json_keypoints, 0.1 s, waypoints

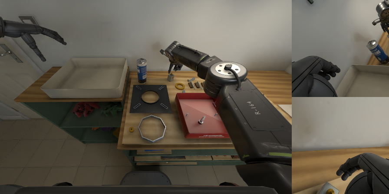R 739 -189 106, 9 12 -99, 62 -78 -4, 49, tips 12 9 105, 20 71 106, 5 70 105, -8 34 55, -18 33 50. L 522 362 338, 26 -16 -95, -81 50 -31, 81, tips 13 10 103, 18 -89 104, 3 -90 105, -11 -90 102, -24 -88 86. Base. Head 0 48. Camera 133 2 498, 67 0 -74, 0 -100 0
{"right": {"points": [728.9, -203.5, 224.5, 717.5, -161.7, 107.4, 760.8, -215.8, 104.4], "thumb": [12.5, 8.7, 104.9], "index": [20.1, 70.7, 105.6], "middle": [5.5, 70.4, 105.5], "ring": [-8.4, 33.9, 55.5], "little": [-17.8, 32.9, 49.9]}, "left": {"points": [491.2, 381.6, 452.2, 481.7, 387.2, 322.6, 562.9, 336.5, 353.5], "thumb": [12.6, 10.3, 103.3], "index": [17.7, -89.0, 104.3], "middle": [3.3, -89.5, 105.2], "ring": [-10.6, -90.1, 102.1], "little": [-23.6, -87.9, 85.7]}, "base": [0.0, 0.0, 0.000], "head": [0.000, 0.836]}

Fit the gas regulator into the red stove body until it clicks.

{"right": {"points": [728.1, -203.5, 202.7, 717.6, -161.2, 85.6, 760.2, -216.3, 82.6], "thumb": [12.5, 8.5, 104.9], "index": [20.0, 71.1, 105.5], "middle": [5.5, 70.5, 105.5], "ring": [-8.4, 33.9, 55.2], "little": [-18.4, 33.8, 49.1]}, "left": {"points": [491.1, 381.5, 452.3, 481.6, 387.0, 322.6, 562.8, 336.3, 353.5]}, "base": [0.0, 0.5, 0.000], "head": [-0.013, 0.836]}
